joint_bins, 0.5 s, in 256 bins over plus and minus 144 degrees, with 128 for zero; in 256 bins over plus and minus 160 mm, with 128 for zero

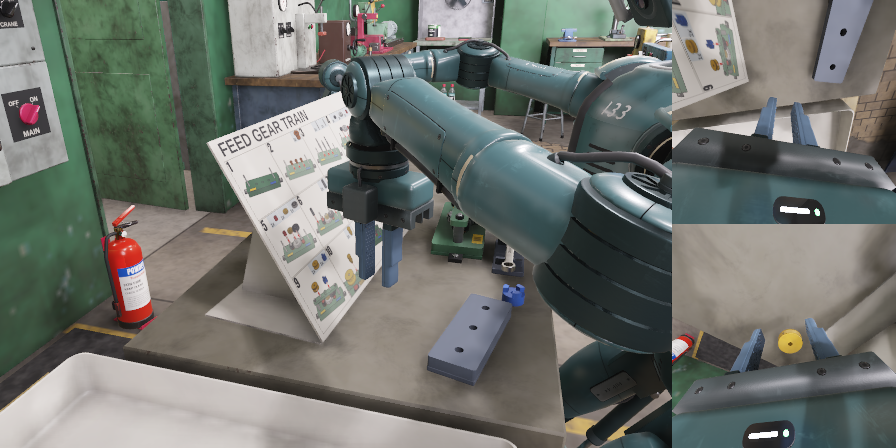R joints 103 29 -107 60 -75 87 -19, 595 -238 929, -1 0 -100, -73 68 1, 58. L joints 108 67 -91 117 -76 101 -60, 380 289 987, 0 0 -100, -93 37 0, 22. Torso joints 316. Base. Camera 260 812 1274, 29 -88 -39, -95 -30 -2

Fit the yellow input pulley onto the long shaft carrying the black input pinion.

124 119 128 114 129 128 131 134 128 128 128 128 128 128 128 50 128 128 128 128
